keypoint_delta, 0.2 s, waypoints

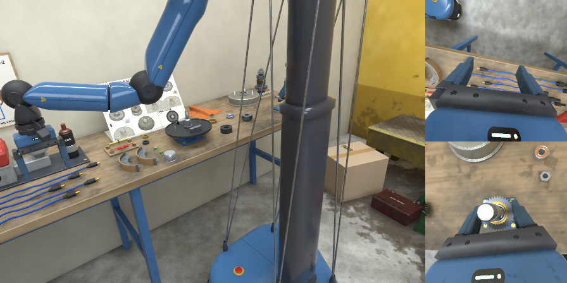R 372 476 1575, -38 82 42, 74 0 67, 66. L -508 388 709, 0 100 0, -79 0 -61, 94. Base. Camera 569, -3 43 90, 100 8 0

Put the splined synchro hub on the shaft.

R501489499 B500500500
